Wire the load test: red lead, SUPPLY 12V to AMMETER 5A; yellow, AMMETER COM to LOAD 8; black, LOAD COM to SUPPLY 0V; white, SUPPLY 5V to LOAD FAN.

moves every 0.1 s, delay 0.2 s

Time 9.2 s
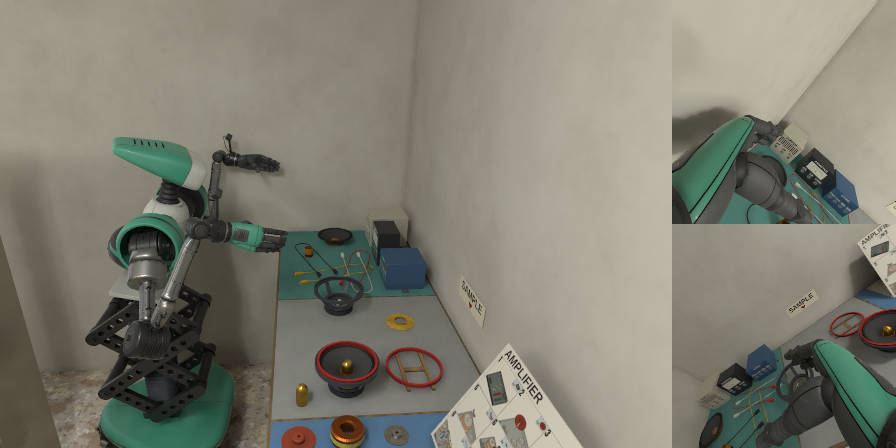C523 R453637553533532589592512462096t515488623i521606624m504606625r487607622l472604602e379693493 L431636724576527442439503421096t515512623i521394624m504394625r487393622l472396602e360706715

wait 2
Li501500500r500511501l500502501
Li502500500m501500500r500542494l502524507
Li502500500m502500500r502563467l506554496
Lr503550448l507561468
Ll505538455
Ll501511465
Ll500500486
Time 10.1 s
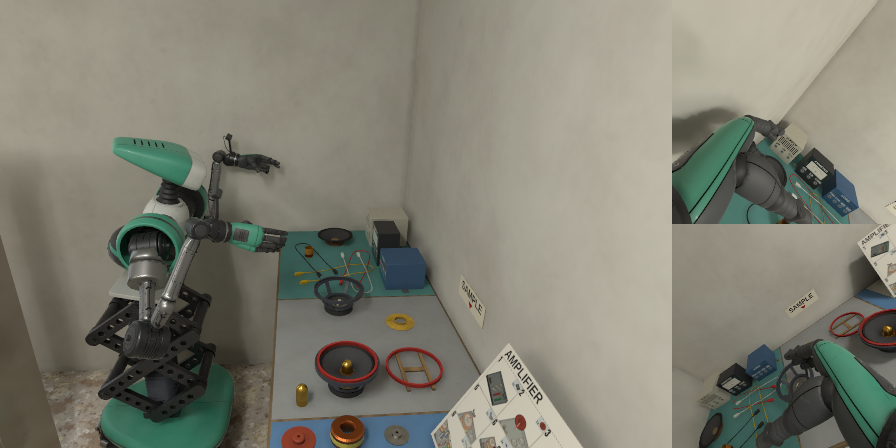C523 R453637553533532589592512462096t515488623i521606624m504606625r487607622l472604602e379693493 L431636724576527442439503421096t515512623i523395624m506394625r489457590l477451597e360706715

Lr500500495l501500495
Ll501499497
Ri501500500r500489501l500498501 Lr500500498l501500498
Ri502500500m501500500r500458494l502476507 Lr500500499l500499499
Ri502500500m502500500r502437467l506446496
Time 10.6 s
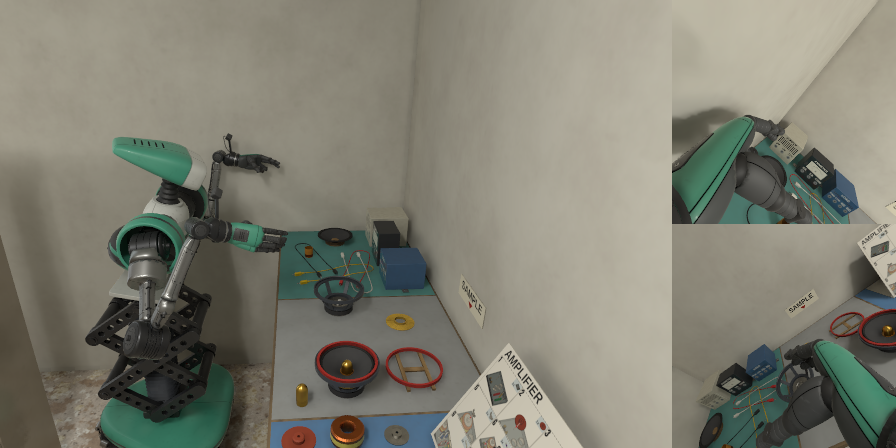C523 R453637553533532589592512462096t515488623i521606624m504606625r487607622l472604602e379693493 L431636724576527442439503421096t515512623i523394624m506394625r490460567l479462561e360706715

Rm502500500r503450448l507439468
Rl505462455
Rl501489465
Rl500500486
Rr500501495l501500495
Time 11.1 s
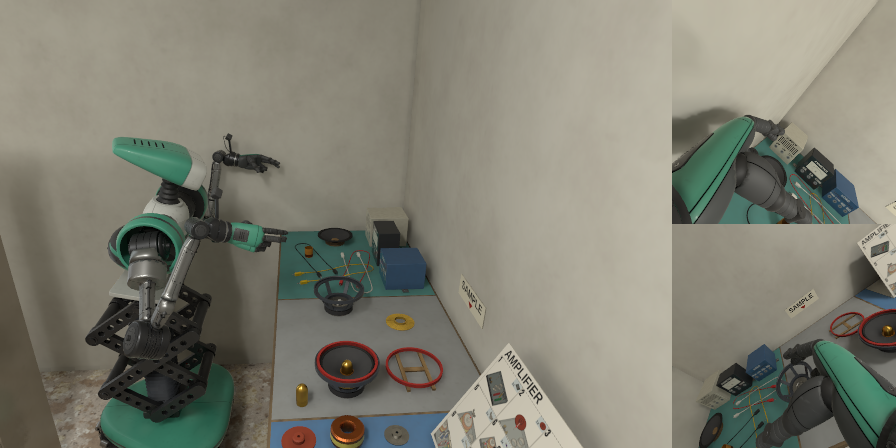C523 R453637553533532589592512462096t515488623i523606624m506606625r490540575l479538577e379693493 L431636724576527442439503421096t515512623i523394624m506394625r490460566l479461560e360706715

R499497500l501501497 L499497500
R498490500l500501497e496489498 L498490500e500491499
R498481500500500499500l500501499e492479498 L498481500500500499500e499483497
R497473500e491471497 L497474499e498476497
R498472499e493468495 L498472499e498473501
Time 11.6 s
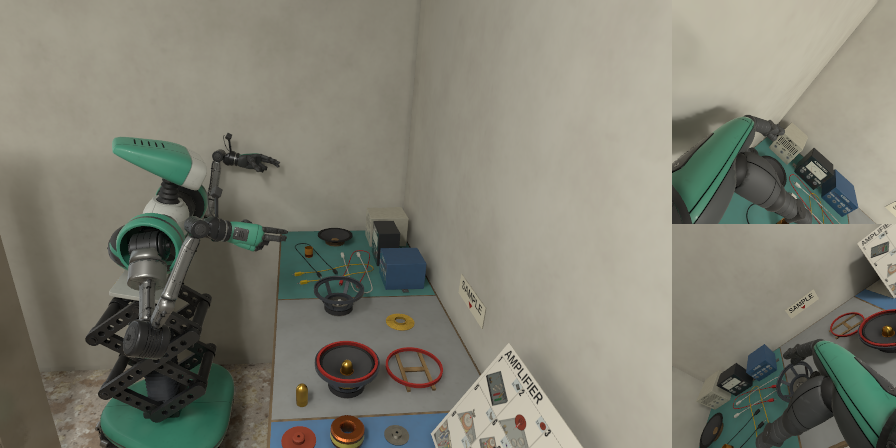C523 R453636553533532589592512462096t515488623i523606624m506606625r490540567l479539560e379691492 L431634724576527442439503421096t515512623i523394624m506394625r490460566l479461560e360705716

R500474499e493470496 L500474500e498474500
R501478500e492473498 L501477500e497476498
R501479500e492475499 L501479500e497478496
R500479500e493474499 L500479500e497478497
R500481500e493475499 L500480500e497479496
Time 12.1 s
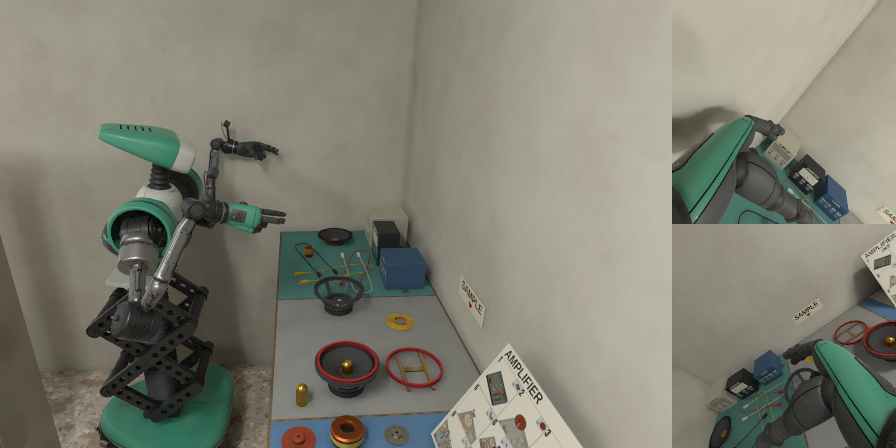C523 R452622552533532589592511462096t515488623i523606624m506606625r490541566l479539560e375676491 L430620723577527441438504421096t515512623i523394624m506394625r490460566l479461560e359692715

R501481500e493475498 L501480500e498479497
R502482500e493476498 L502483501e498480496
R502488500500500501500e491481500 L502489501500500501500e497484492
R501496500e493490501 L502496500
hold
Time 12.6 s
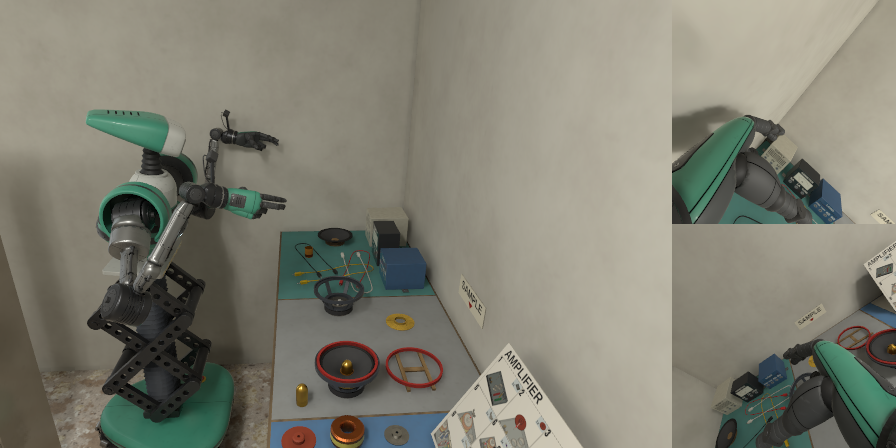C523 R452611552533532589592511462096t515488623i523606624m506606625r490541566l479539560e372662490 L431610724577527442439504421096t515512623i523394624m506394625r490460566l479461560e358680714

hold
hold
hold
R500502503506496505500t500503501i500494501m500497500
R501505507513492511500t500509501i500488501m500491500
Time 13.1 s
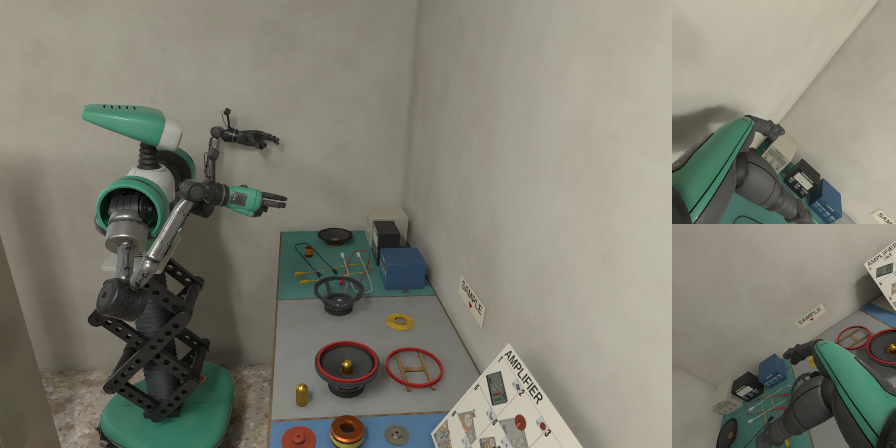C523 R453611553533532589592512462096t515488623i523606624m506606625r490541566l479539560e370660490 L431609724576528442439503421096t515512623i523394624m506394625r490460566l479461560e357678712

R502508508519489516500t500512501i500486501m500488500
R501508509523487518500t500511500i501488500m500488500
R500508509528486521500t500511500i501489500m500488500
R499507508531485523500t500513500i500489500m500488500
R500506506532485524500t500514500i500489500m500488500
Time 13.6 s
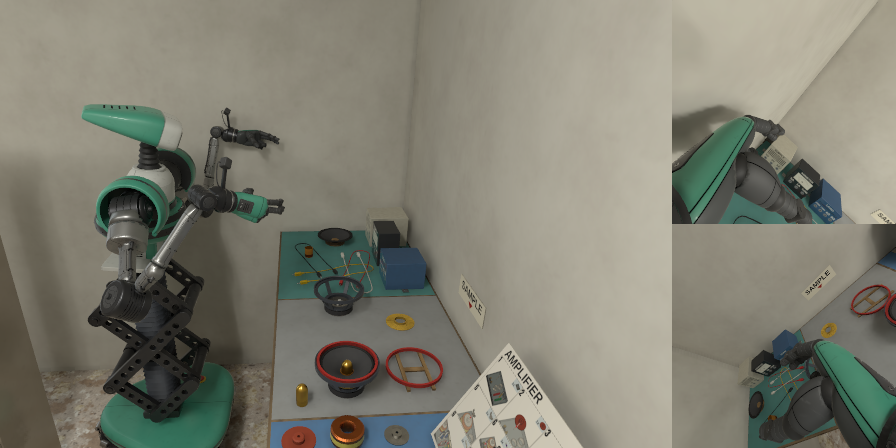C523 R453613556514513598591537482077t515500624i523590626m506594625r490541566l479539560e372663492 L431609724576527442439503421096t515512623i523394624m506394625r490460566l479461560e357678712

R501505505531486523500t500512500i500488500m500488500
R502504503531487524500t500510500i500489500m500488500
R503504500532488525500t500509500i500494500m500493500
R504505498532489525500t500502500i500497500m500495500
R506505496531490524500t500503500m500497500
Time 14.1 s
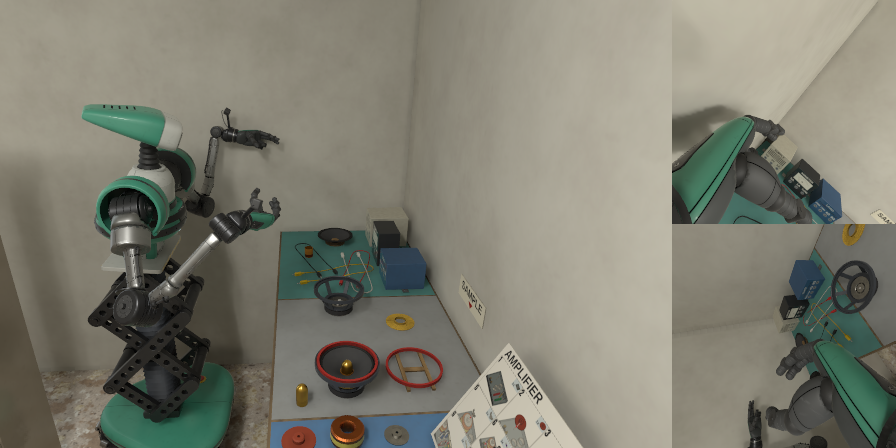C523 R452614559494458591566566534040t515518624i524572626m506575625r490541566l479539560e374674502 L431609724576527442439503421096t515512623i523394624m506394625r490460566l479461560e357678712

R509506494531491525500t500503499i500497499m500497499l500500499
R511508492531491526500t501517496i499491498m500492497r500500497l500500498
R513509490531492527500t500502500i500499500m500499500r500499500l500500499
R514510488531492528500t501510498i499496499m500495499r500500499l500500499
R516513487531492529500t499493502i500505501m500504502r500500501l500500501
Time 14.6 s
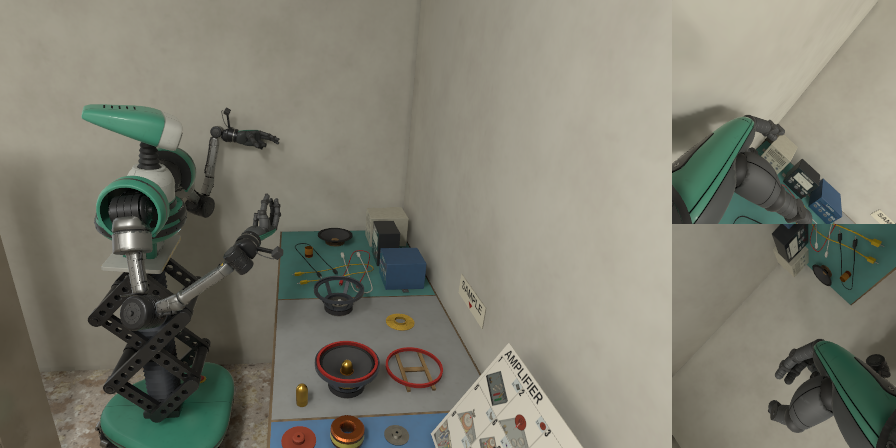C523 R457615555510416553527554580024t515527623i524566625m506567624r490541566l479539559e371685514 L431609724576527442439503421096t515512623i523394624m506394625r490460566l479461560e357678712

R518515485531493530500
R519516485530494530500
R518516485530494529500
R518518484530494528500
R518519483531495529500
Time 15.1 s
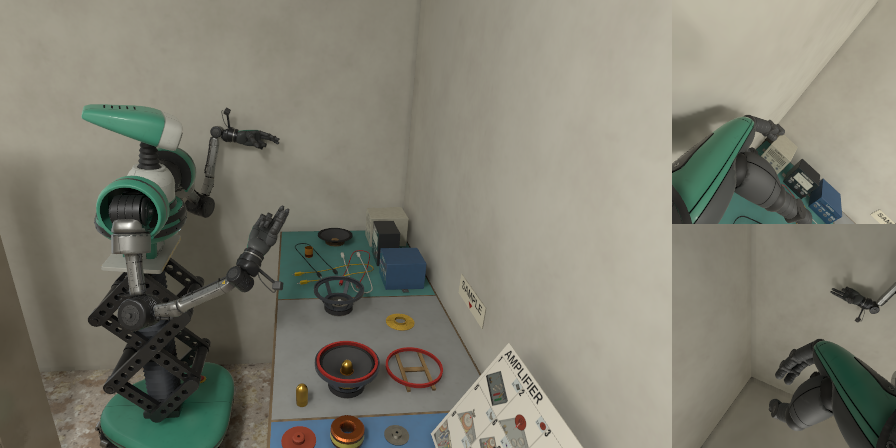C523 R467622546552415507498507600028t515526624i523568625m506569626r490540566l479539559e363692523 L431609724576527442439503421096t515512623i523394624m506394625r490460566l479461560e357678712

R517519484530496528500
R515519485530497526500
R514520486531498526500
R513521487532499527500
R510524489532500527500
